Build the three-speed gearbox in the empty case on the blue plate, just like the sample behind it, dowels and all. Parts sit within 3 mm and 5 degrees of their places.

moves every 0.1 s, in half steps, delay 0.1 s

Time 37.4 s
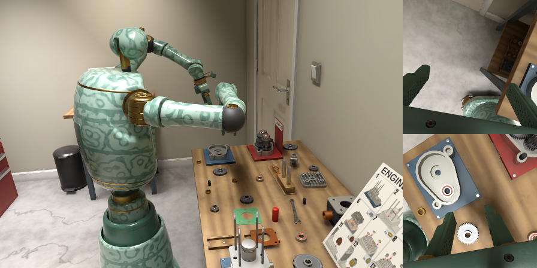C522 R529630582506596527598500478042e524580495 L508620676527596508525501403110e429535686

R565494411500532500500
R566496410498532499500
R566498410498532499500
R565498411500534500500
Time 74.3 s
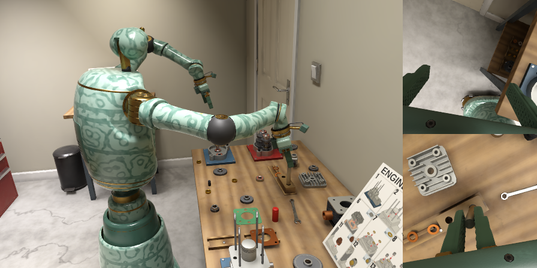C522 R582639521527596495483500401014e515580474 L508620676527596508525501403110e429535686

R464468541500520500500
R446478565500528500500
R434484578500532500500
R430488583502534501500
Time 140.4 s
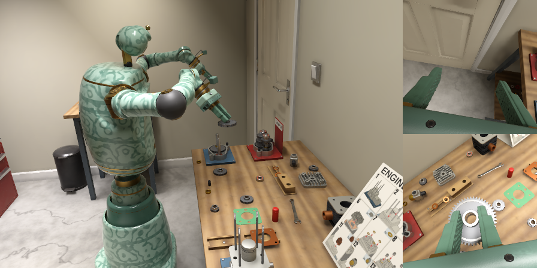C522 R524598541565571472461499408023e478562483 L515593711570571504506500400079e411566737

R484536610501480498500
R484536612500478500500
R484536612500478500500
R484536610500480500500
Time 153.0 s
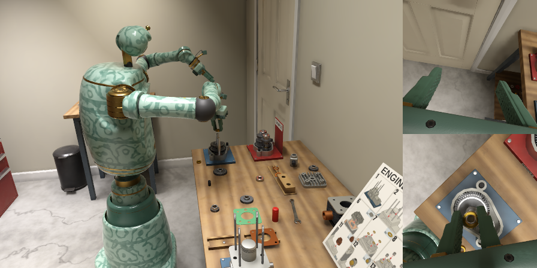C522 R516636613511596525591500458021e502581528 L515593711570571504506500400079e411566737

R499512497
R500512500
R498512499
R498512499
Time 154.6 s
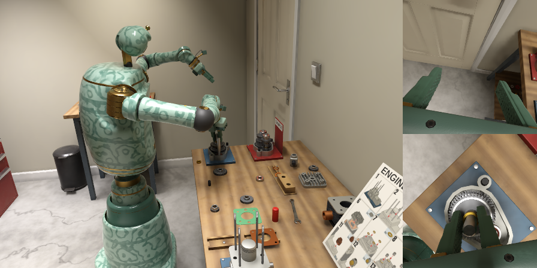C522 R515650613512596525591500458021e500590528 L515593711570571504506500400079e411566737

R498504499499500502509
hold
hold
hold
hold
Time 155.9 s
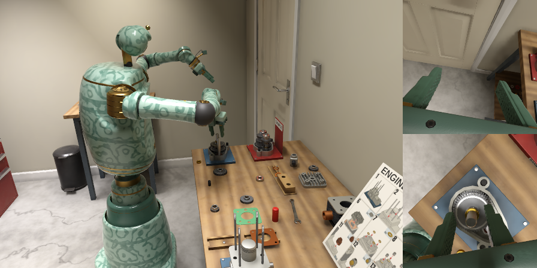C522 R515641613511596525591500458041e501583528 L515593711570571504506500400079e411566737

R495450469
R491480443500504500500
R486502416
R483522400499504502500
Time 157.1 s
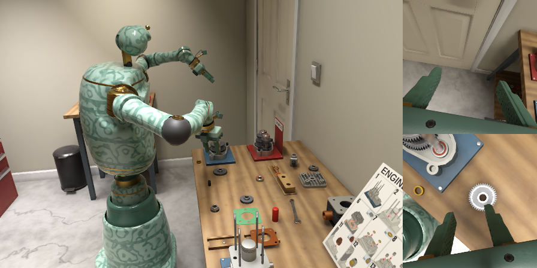C522 R507644563513596523587500450041e478584482 L515593711570571504506500400079e411566737

R483540400500504500500
R486534418498504499500
R488526438498504499500
R494514467
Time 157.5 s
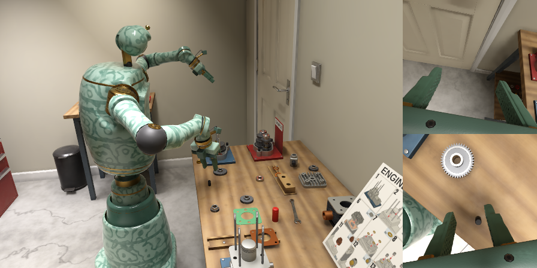C522 R504652543514596523585500447041e461584470 L515593711570571504506500400079e411566737

hold
hold
hold
hold
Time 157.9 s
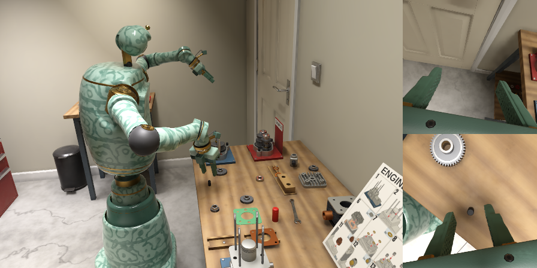C522 R503654539514596523585500447041e457584468 L515593711570571504506500400079e411566737

R499518502502500501484
R501534503
R499538502
R499532502
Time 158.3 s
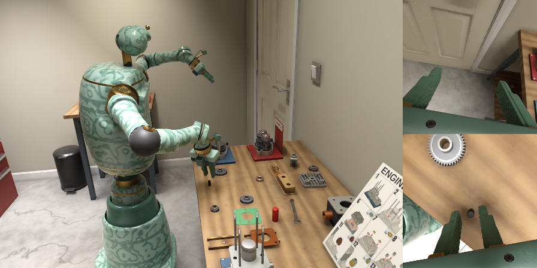C522 R503658539514596523585501447025e458586469 L515593711570571504506500400079e411566737

R499526502
R498520499
R498514499
hold
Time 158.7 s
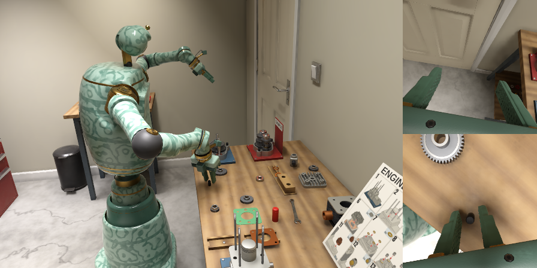C522 R503664540514596523585501447025e459588469 L515593711570571504506500400079e411566737

hold
R500498500500500500474
hold
hold
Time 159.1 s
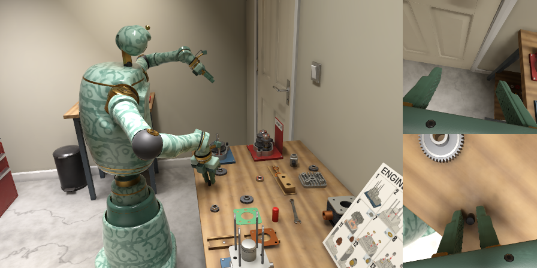C522 R503665540514596523585501447011e459588470 L515593711570571504506500400079e411566737

hold
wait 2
R500472500500502500500
R499446502500504500500
R499436510500510500500
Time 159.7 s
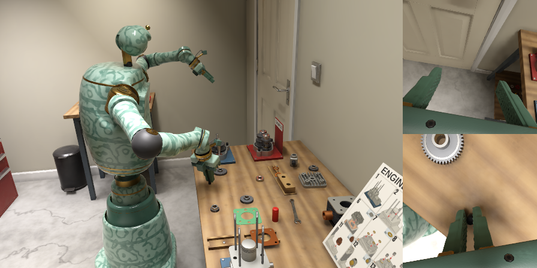C522 R504661540514596523584501446010e458588469 L516593711570571504506500400079e411566737

R502440526501516498500e517480505
R505456556500522500500
R509472585500528500500
R510488602500532500500
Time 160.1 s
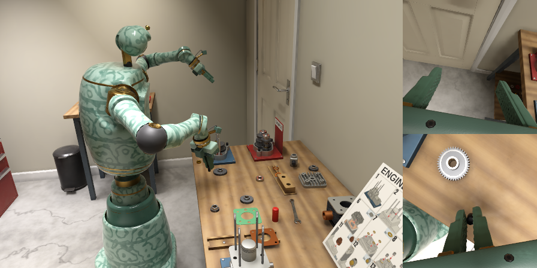C522 R504650548517596521576500435010e462584471 L515593711570571504506500400079e411566737

R509496605501534498500
R510502608501536498500
R510504608503536499500
R508506607502536501500
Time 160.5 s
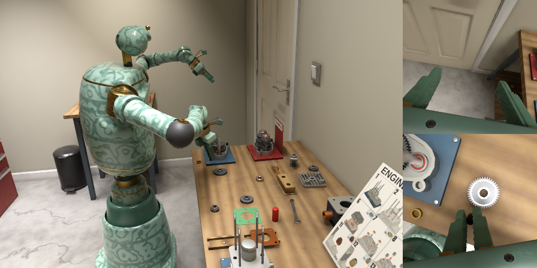C522 R507650571523596516558500418010e482588488 L515593711570571505506500400079e411566737

R508506601500534500500
R507506586501528498500
R503504564503522499500
R500502534
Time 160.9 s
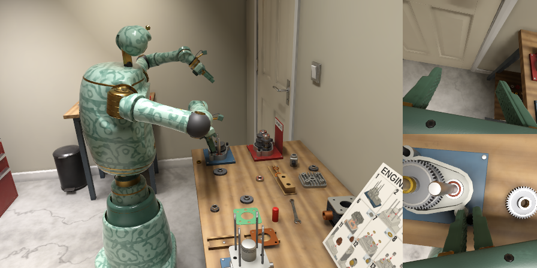C522 R508652590526596510538499407010e496590511 L515593711570571504506500400079e411566737

R499500510
R500500500500500500500
hold
hold
R498506499
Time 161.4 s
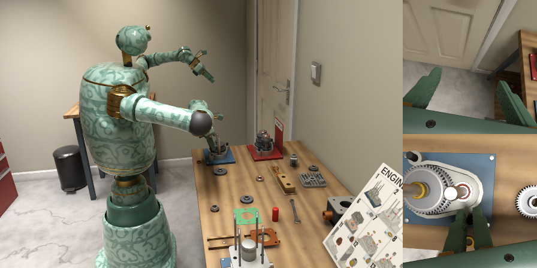C522 R508652593526596510535500406010e498590516 L515593711570571504506500400079e411566737

R499512497
R499516497
R500516500
R500516500
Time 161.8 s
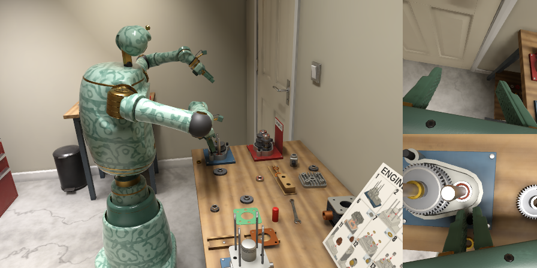C522 R508654593526596510535500406010e497592516 L515593711570571504506500400079e411566737

R498516499
R498518499
R498524499
R499526497
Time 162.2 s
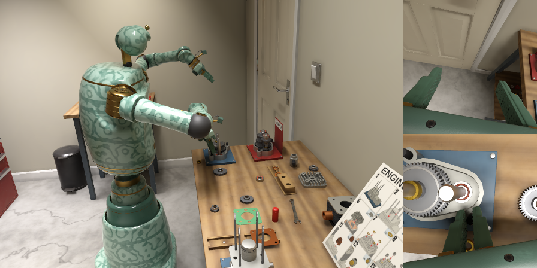C522 R508656593527596510535500406010e497593516 L515593711570571504506500400079e411566737

hold
hold
hold
R503494499
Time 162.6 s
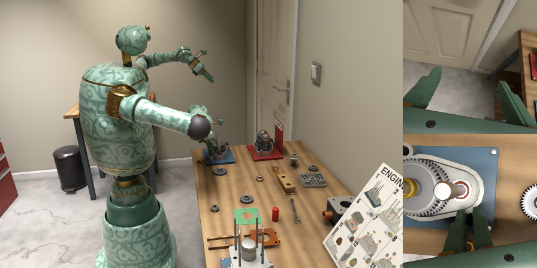C522 R508658593526596510535500406010e496594516 L515593711570571504506500400079e411566737

R504482499
R504470501
R504470501
R500480500
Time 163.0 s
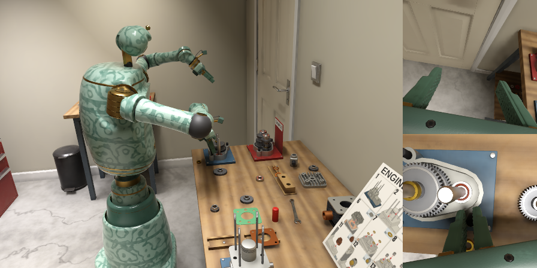C522 R509655593526596510535500406010e497592516 L516593711570571504506500400079e411566737

hold
hold
hold
R498502499495500509500
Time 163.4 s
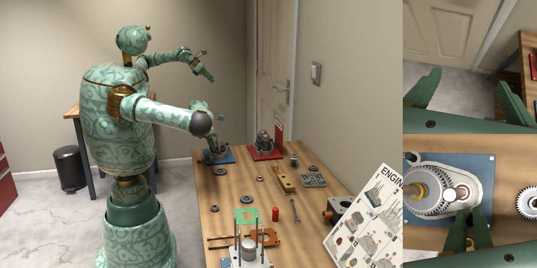C522 R509652593526596510535500406010e497590516 L515593711570571504506500400079e411566737

R497504501493500517500
R499502502494500519500
R498502499495500517500
R498500499
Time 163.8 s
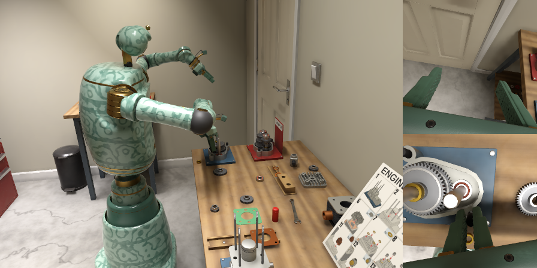C522 R509653593515599505535500406010e498589519 L515593711570571504506500400079e411566737

hold
hold
hold
R498504499
R496506499
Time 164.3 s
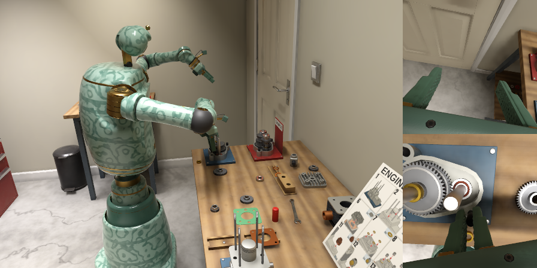C522 R508653593513599504535500406010e499589519 L515593711570571504506500400079e411566737

R496510499
R498514499
R500516500
R500516500
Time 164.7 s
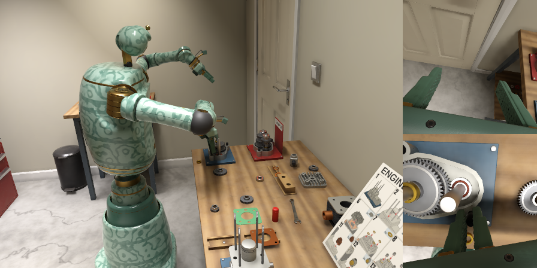C522 R508656593513599504535500406010e498590519 L515593711570571504506500400079e411566737

R500514500
R500512500
R500508500
hold
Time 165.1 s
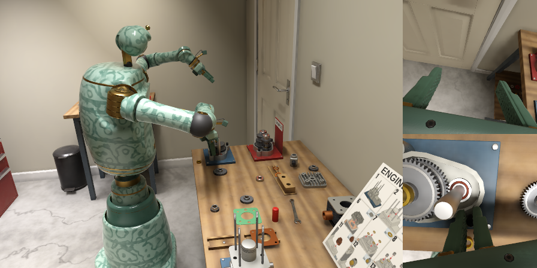C522 R508659593513599504535500406010e498593520 L515593711570571504506500400079e411566737

hold
R500504500500500500510
R500504500500500500509
hold
hold
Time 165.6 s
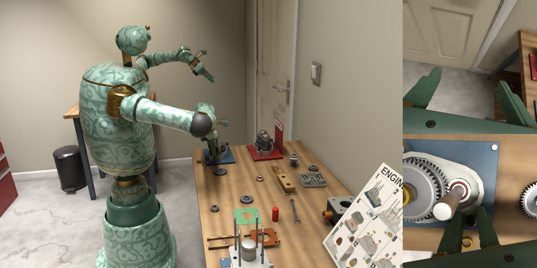C522 R508659593513599505535500406019e498593520 L515593711570571504506500400079e411566737

R498490499
R498468499
R500454494501500498535
R499460483
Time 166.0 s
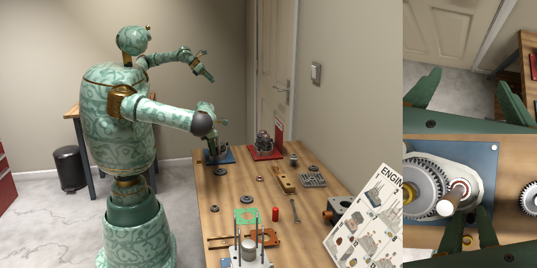C522 R508656593513599504535500406019e498591519 L516593711570571504506500400079e411566737

R499476458
R500490427501500498500
R500498406501502496500
R499502395501502496500
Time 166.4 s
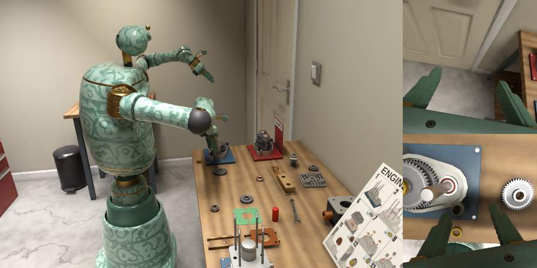C522 R508650585514599505535500406054e496587510 L516593711570571504506500400079e411566737

R497506394501500496500
R498508393501500496500
R500506393501500496500
R500506393501500496500
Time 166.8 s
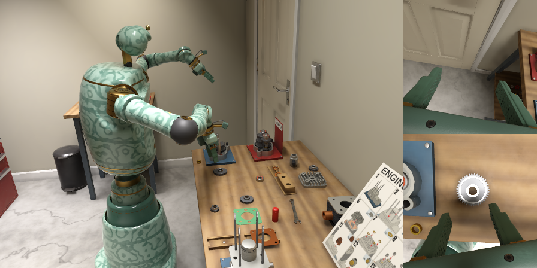C522 R508651562517598507534500406054e483587489 L515593711570571504506500400079e411566737

R500508393501500496500
R498510393501500496500
R497508394501500496500
R499508395499500496500
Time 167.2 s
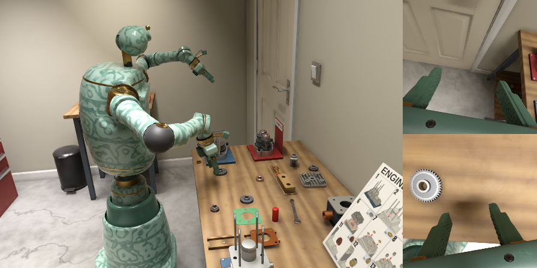C522 R508653540520598508534501406054e465585472 L515593711570571504506500400079e411566737

R500510393499500496500
R499508395501500496500
R497508394501500496500
R497508394501500496500
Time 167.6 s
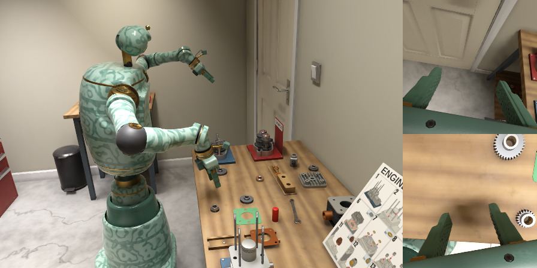C522 R508655517523597509535500406054e447580464 L515593711570571504506500400079e411566737

R498508407501500496500
R499506424
R500504452
R500500479
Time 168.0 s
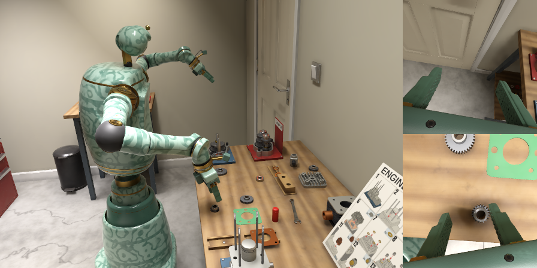C522 R508657498525596510534501406054e435576461 L515593711570571504506500400079e411566737

hold
hold
R500500500
hold
R499510502501500498484
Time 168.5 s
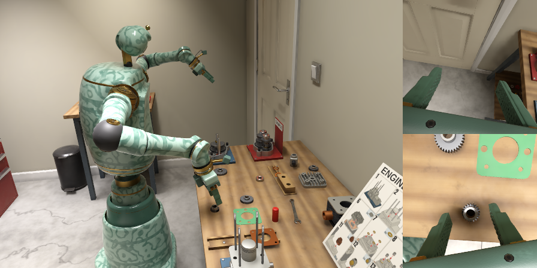C522 R508657495526596510534500406054e434576461 L515593711570571504506500400079e411566737

R499528504
R499540504
R499536502
R500524500
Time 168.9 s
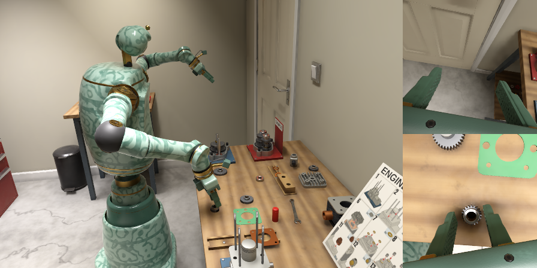C522 R508662495526596510535500406038e436577461 L515593711570571504506500400079e411566737

hold
hold
hold
R498500499500500500462
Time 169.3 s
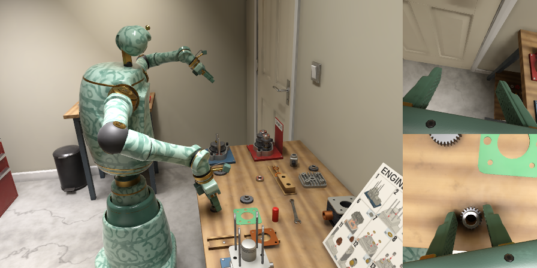C522 R508665496526596510534500406038e437578461 L515593711570571504506500400079e411566737

hold
hold
hold
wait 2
R500476500
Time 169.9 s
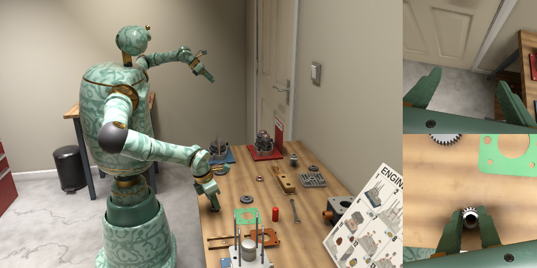C522 R508665496526596510534500406023e437578461 L515593711570571504506500400079e411566737

R501454503498498499500
R509444518500496500500
R518448531499494502500
R529446549500490500500
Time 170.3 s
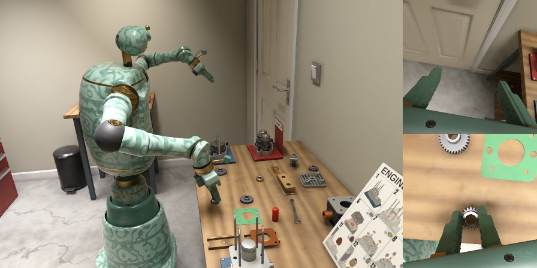C522 R509656498526596510536500407023e436576461 L515593711570571504506500400079e411566737

R537444564500486500500
R541442571500486500500
R542444572500486500500e565506518
R542446572500486500500e569498521
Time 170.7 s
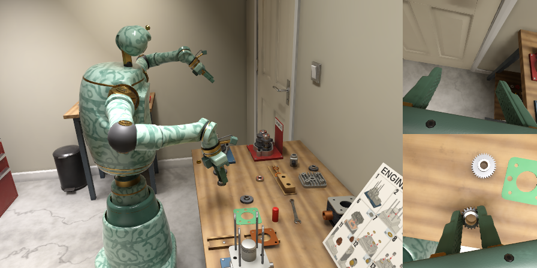C522 R517644511525596512545500411023e444578463 L515593711570571504506500400079e411566737

R539448569500488500500
R532458558500490500500
R523470541500492500500
R512482523
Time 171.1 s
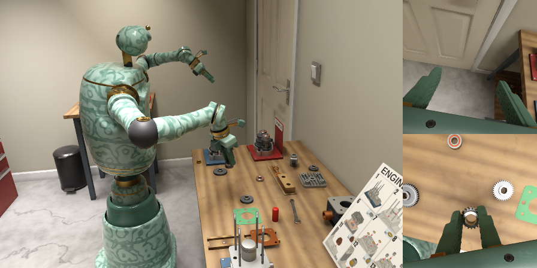C522 R525635524523596514552500415023e458578468 L516593711570571504506500400079e411566737

hold
R500498500
hold
hold
B499497505
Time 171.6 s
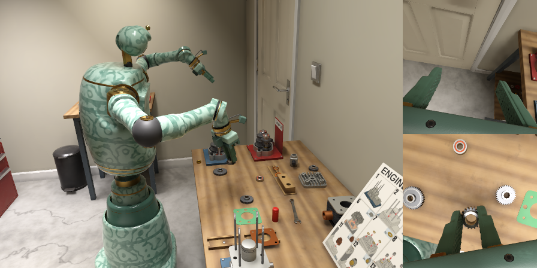C522 R526633526523596514553500415023e460578469 L515593711570571504506500400079e411566737

B498492515
B497486526
B496480537
B495474546
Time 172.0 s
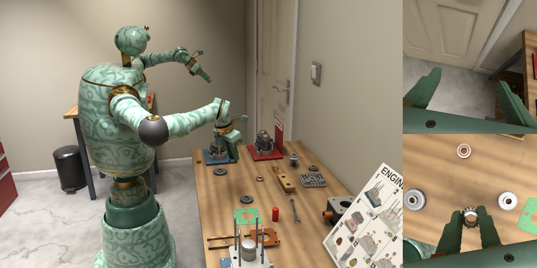C522 R529633529523596515558500418023e465578468 L509593713570571508511500401079e405566734

B495469556
B494465563
B494462570
B493459575
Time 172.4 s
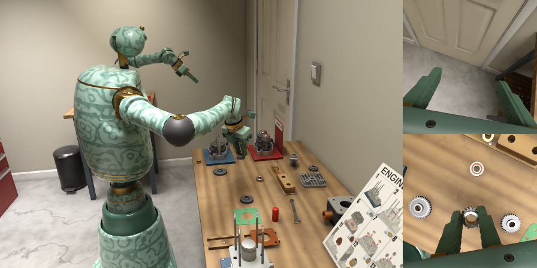C522 R538633538520596519571500429023e484578467 L487593716567571520528500404079e383566720

B493456579
B493455581
B493455581
B493455581
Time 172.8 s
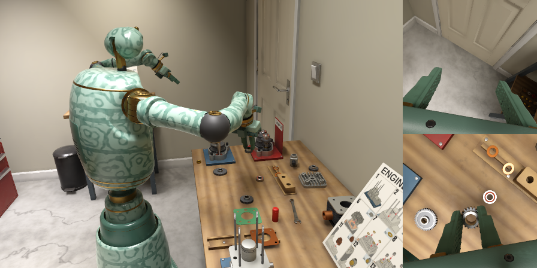C522 R546633550515596523584500445023e510578471 L460593714562571533547500412079e355566695

B494457578
B494459575
B494463568
B494466561
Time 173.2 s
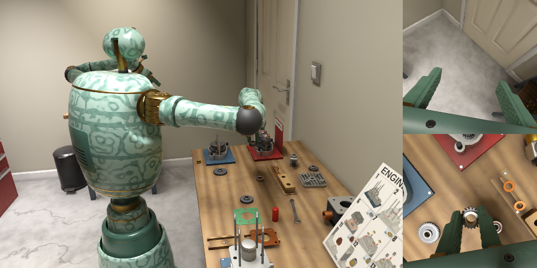C522 R553634569509596526595500468023e536578482 L428593705552571548568500427079e333566663

B495470553
B495475546
B496481536
B497487524
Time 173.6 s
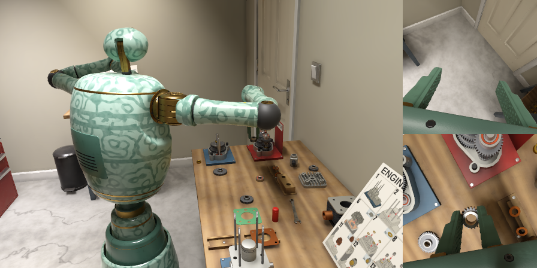C522 R555634580505596527599500483023e552578492 L410593696544571555578500438079e322566637

B498493513
hold
hold
hold
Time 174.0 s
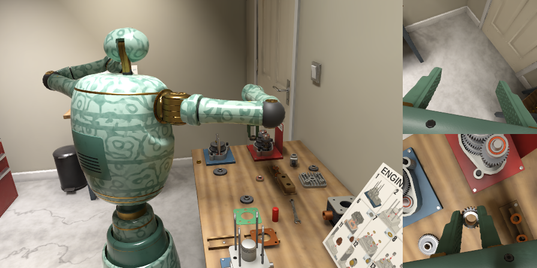C522 R555634582504596527599500487023e556578496 L406593693542571557580500440079e320566630

hold
hold
R478492510500498500500
R454484521500494500500
R433478534500490500500
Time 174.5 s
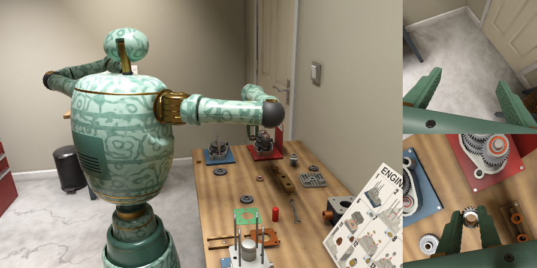C522 R553633583504596527599500487023e556578496 L406593693542571557580500440079e320566630

R420476540500488500500
R413476542500488500500
R413478542500488500500
R413482542499488502500
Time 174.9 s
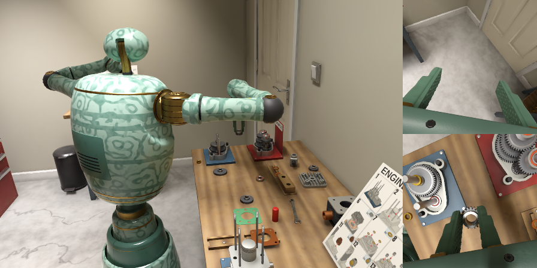C522 R537628591502596527600499495023e558577507 L406593693542571557580500440079e320566630

R416488541501490503500
R432502531502492501500
R451516522502492501500e495502542
R473530513500494500500
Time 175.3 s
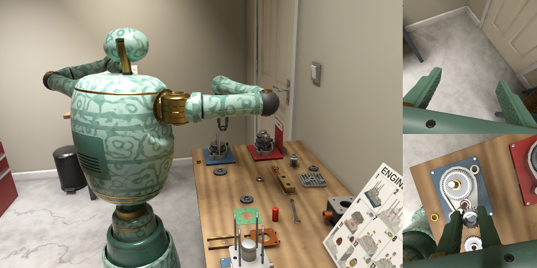C522 R520626599500596527600500502023e557576522 L406593693542571557580500440079e320566630

R490536505500496500500
R496526501
hold
hold
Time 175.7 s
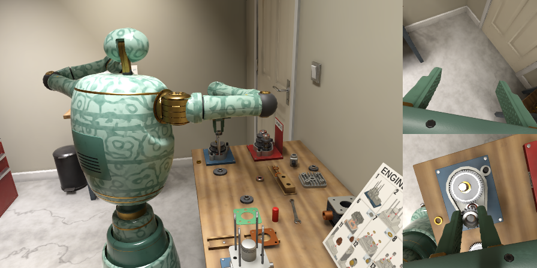C522 R516633601499596527600500505023e557579526 L406593693542571557580500440079e320566630

hold
R499504491
R496508486
R495512490
